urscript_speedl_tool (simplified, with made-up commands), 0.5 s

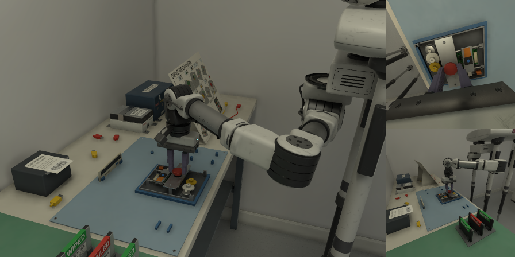R -32 524 851, -1 100 0, -95 -1 32, 31. Base. Camera 584, 1 42 91, 100 -3 0

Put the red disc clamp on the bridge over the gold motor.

speedl(in_tool([0.000, 0.000, 0.010, -0.01, -0.02, 0.00]), a=5)
rq_move(195)
set_base([0.000, 0.000, 0.000])
